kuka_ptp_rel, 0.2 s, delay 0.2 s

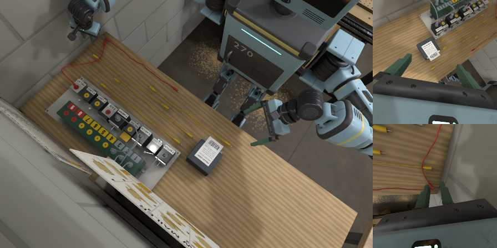R joints 103 80 -95 78 -103 88 -23, 408 -664 161, -3 -24 -97, 38 -90 21, 25. L joints 111 60 -75 135 -90 72 -147, 384 153 331, 42 -42 -81, -72 -70 -1, 110. Torso joints 501. Base. Camera 775 92 1140, -30 -14 -94, -60 79 7

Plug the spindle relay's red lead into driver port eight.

R: PTP_REL {A1 -4.27, A2 -3.45, A3 -3.18, A4 -5.05, A5 -1.08, A6 3.16, A7 -4.65}
L: PTP_REL {A1 0.01, A2 0.05, A3 0.02, A4 0.06, A5 0.02, A6 0.00, A7 0.01}
